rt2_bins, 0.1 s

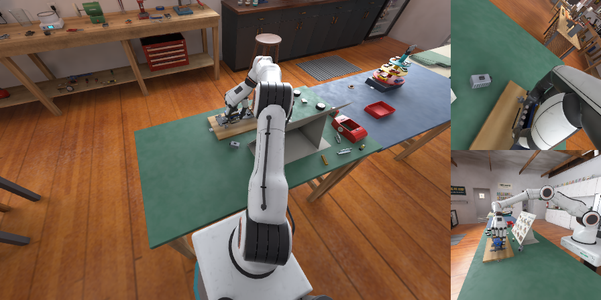R 662 -215 81, 1 0 -100, 2 100 0, 27, tips 21 35 176, 22 102 178, 9 64 89, -15 61 79, -31 60 72. Base. Camera 11 125 733, 56 -24 -79, -39 -92 0

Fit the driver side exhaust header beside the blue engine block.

0 128 128 127 128 128 128 233 128 128 128 128 128 128 128 128 128 128 128 128 128 128 128 128 128 128
